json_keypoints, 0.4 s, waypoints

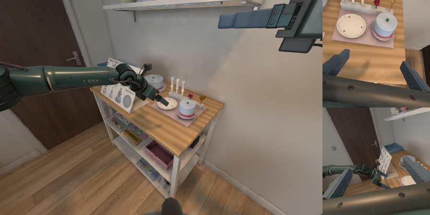R 420 -130 521, 71 70 -7, 70 -71 -4, 110. L 615 59 215, 49 -47 -74, -69 -72 0, 110. Base. Camera 116 6 529, 80 6 -59, 7 -100 0
{"right": {"points": [335.5, -214.5, 529.6, 374.4, -83.9, 523.7, 466.0, -176.1, 518.9]}, "left": {"points": [556.3, 115.1, 303.8, 569.6, 12.2, 215.1, 659.9, 105.7, 215.5]}, "base": [0.0, 0.0, 0.000]}

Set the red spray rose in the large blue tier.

{"right": {"points": [336.3, -214.4, 529.4, 375.2, -83.8, 523.4, 466.8, -176.0, 518.6]}, "left": {"points": [556.8, 115.2, 303.4, 570.0, 12.3, 214.8, 660.4, 105.8, 215.1]}, "base": [22.8, 59.9, -0.115]}
